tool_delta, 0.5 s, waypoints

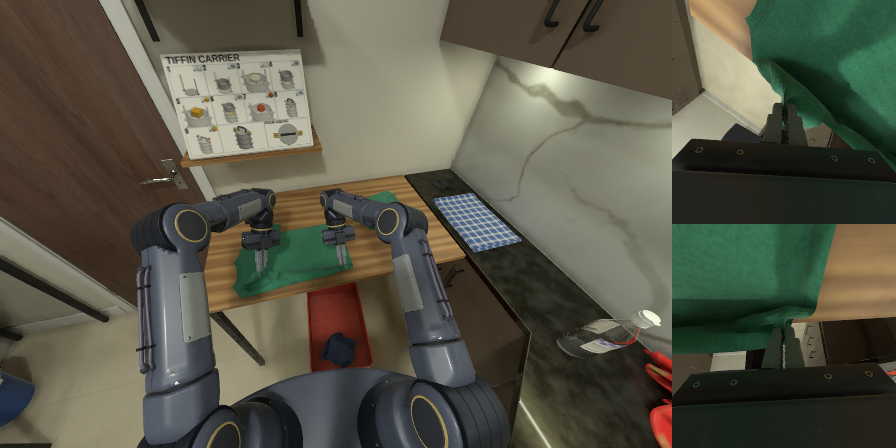R 22 671 467, 15 82 -56, 96 0 27, 3. L -246 629 412, -7 83 -56, 75 41 52, 5. Base. Head -7 46. Camera 724, 0 72 70, 100 0 0

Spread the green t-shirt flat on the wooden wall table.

R510500499500493500497 L525514501506491503502 B500500500
